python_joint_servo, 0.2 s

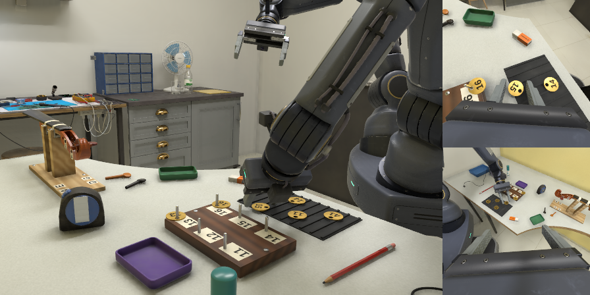R joints -9 14 3 96 32 65 82, 438 -35 283, 4 77 -63, 99 5 13, 110. L joints 46 23 3 114 34 48 46, 379 316 22, 29 -61 -74, -90 -44 0, 43. Torso joints 438. Camera 313 990 300, 21 -95 -25, -98 -22 2
right.servo_j([-0.155, 0.242, 0.055, 1.673, 0.560, 1.128, 1.434])
right.gripper.move(0.110)
left.servo_j([0.795, 0.399, 0.054, 1.988, 0.586, 0.846, 0.805])
left.gripper.move(0.043)
torso.move(0.438)

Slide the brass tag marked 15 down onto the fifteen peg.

left.servo_j([0.795, 0.404, 0.054, 1.987, 0.588, 0.843, 0.802])
left.gripper.move(0.022)
